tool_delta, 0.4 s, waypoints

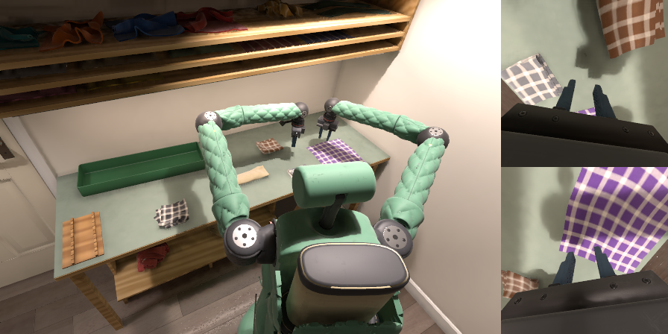R 474 942 1303, 0 100 0, 86 0 -50, 37. L 285 936 1233, -1 100 0, 15 0 99, 34. Base. Camera 1045, 3 68 74, 100 -4 0

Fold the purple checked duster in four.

R550592537500500541500 L351530539500500459500 B500500500
